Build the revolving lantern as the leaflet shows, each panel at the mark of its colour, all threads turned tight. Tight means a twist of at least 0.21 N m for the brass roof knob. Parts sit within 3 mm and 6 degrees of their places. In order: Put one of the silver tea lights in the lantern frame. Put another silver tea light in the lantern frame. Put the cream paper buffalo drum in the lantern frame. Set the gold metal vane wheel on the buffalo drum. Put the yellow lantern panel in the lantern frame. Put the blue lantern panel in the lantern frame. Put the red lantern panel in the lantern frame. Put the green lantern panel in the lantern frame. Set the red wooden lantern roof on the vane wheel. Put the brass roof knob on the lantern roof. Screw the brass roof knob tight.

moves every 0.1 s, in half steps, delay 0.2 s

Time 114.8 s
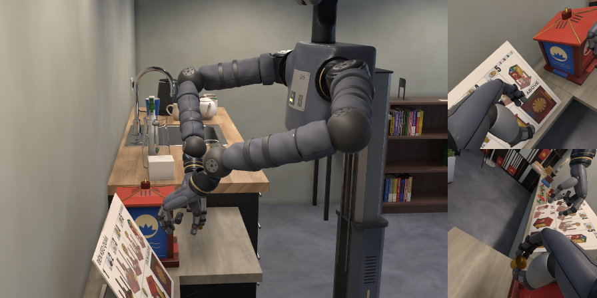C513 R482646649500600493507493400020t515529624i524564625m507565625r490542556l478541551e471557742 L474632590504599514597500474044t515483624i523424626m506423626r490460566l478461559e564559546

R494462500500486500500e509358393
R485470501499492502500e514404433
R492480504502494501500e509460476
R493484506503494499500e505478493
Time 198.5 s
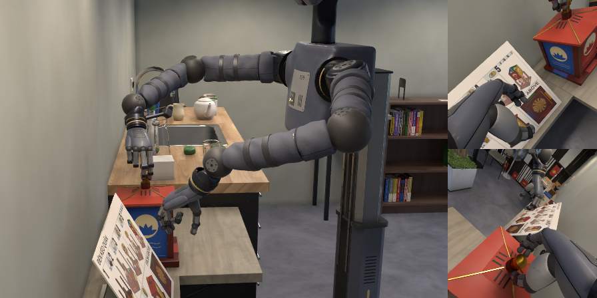C513 R441617663502600493536493407036t515521624i524573626m506572625r490540566l479539560e471548751 L474632591503599513597500474044t515483624i523424626m506423626r490460566l478461559e564559546

R503498499500446500500t500511500i500487500m500489500
R501498503502472501500t500510500i500494499m500490500
Rt500506498i499495498m500498499
Rt501520493i498490496m500493496r500501498l500500498
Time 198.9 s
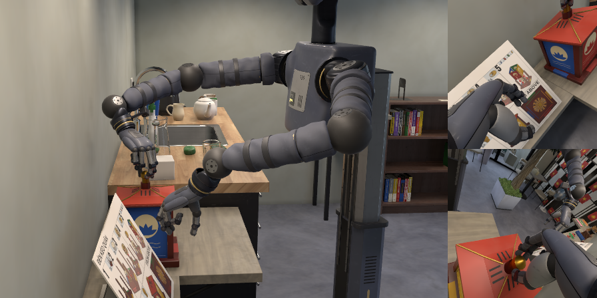C513 R441616662506600495576492436022t515526625i524564626m506563626r490540566l479539560e470553733 L474632590504599514597500474044t515483624i523424626m506423626r490460566l478461559e564559546

Rt503530488i497484495m500487493r500500497
Rt504534485i497481493m500484492r500500497l501500497
R499498502500502500500t503533486r500500497
R501500503500510500500r500500497l501501497
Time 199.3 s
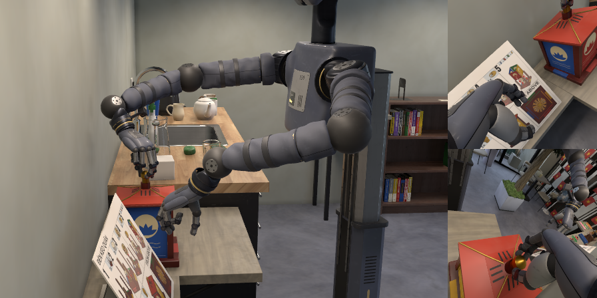C513 R441616662506600495577493437019t515529624i524563626m506563625r490540564l479539558e470553731 L474632590504599514597500474044t515483624i523424626m506423626r490460566l478461559e564559546

R501502503500522500500r500500497
R501502503500538500500r500500497l500500498
R501504503500548500500t504533486r500501497l500500498
R501504503500546500500
